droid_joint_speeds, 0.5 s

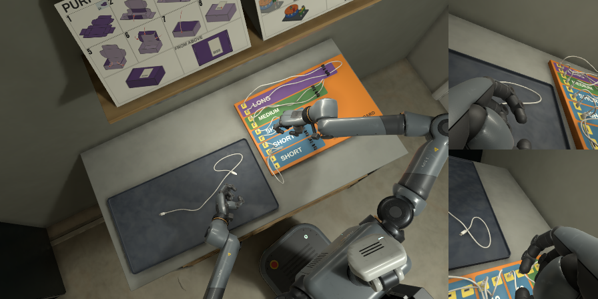R joints 78 95 -83 127 94 -38 24, 533 -208 186, -11 16 -98, 87 49 -2, 8, tips 17 29 108, 25 63 109, 6 44 75, -13 40 67. L joints 23 74 -56 127 43 -16 95, 485 78 83, -12 -84 -53, -98 2 19, 10, tips 17 -28 107, 26 -64 109, 6 -44 75, -13 -40 67. Torso joints 650. Base. Camera 286 218 1508, 25 -14 -96, -63 -77 -5

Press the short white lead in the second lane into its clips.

[-0.02, -0.01, -0.24, 0.33, -0.61, -0.07, 1.49, 0.93, 0.000, 0.000, 0.001, 0.000, 0.002, 0.003, 0.000, 0.000, 0.003, 0.000, 0.000, 0.001, 0.01, 0.00, 0.00, 0.00, 0.00, 0.00, 0.00, 0.89, 0.000, 0.000, 0.000, 0.000, 0.000, 0.000, 0.000, 0.000, 0.000, 0.000, 0.000, 0.000, -0.003, 0.000, 0.000, 0.000]
